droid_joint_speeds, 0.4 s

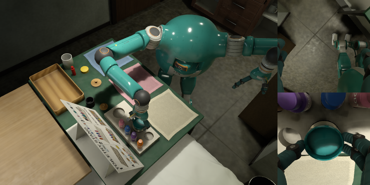R joints 110 73 -74 100 -84 88 3, 537 -238 70, 0 0 -100, -66 -76 0, 60, tips 0 -40 146, 12 38 147, -12 38 147. L joints 142 108 -80 133 -57 101 -32, 331 301 223, 0 0 -100, 0 -100 0, 126, tips 0 75 145, 12 -74 147, -12 -74 147. Torso joints 357. Base. Camera 1049 -225 1057, -58 -3 -81, -13 99 5

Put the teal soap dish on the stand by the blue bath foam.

[-0.02, -0.01, -0.01, 0.00, -0.02, -0.02, 0.00, 0.64, 0.000, 0.000, 0.000, 0.000, 0.000, 0.000, 0.000, 0.000, 0.000, 0.00, 0.00, 0.00, 0.00, 0.00, 0.00, 0.00, 0.00, 0.000, 0.000, 0.000, 0.000, 0.000, 0.000, 0.000, 0.000, 0.000, 0.000, 0.000, 0.000, 0.000]
